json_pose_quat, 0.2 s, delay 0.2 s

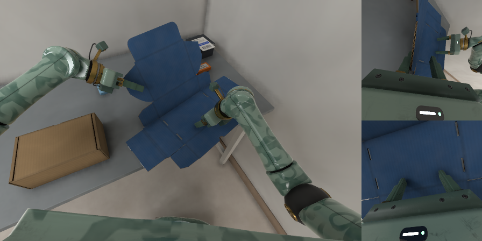R 518 -63 18, 33 34 -88, 72 -70 0, 84. L 539 194 148, 28 -72 -63, -62 -64 46, 43. Base. Camera 142 6 544, 56 5 -83, 9 -100 0
{"right": {"position": [0.518, -0.063, 0.018], "rotation": [0.094, -0.893, -0.378, -0.224], "gripper": 0.084}, "left": {"position": [0.539, 0.194, 0.148], "rotation": [0.340, 0.867, -0.253, 0.261], "gripper": 0.043}, "base": [0.000, 0.000, 0.000]}

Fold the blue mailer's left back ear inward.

{"right": {"position": [0.517, -0.100, 0.007], "rotation": [0.090, -0.901, -0.363, -0.220]}, "left": {"position": [0.521, 0.239, 0.179], "rotation": [0.351, 0.875, -0.212, 0.258], "gripper": 0.056}, "base": [0.000, 0.000, 0.002]}
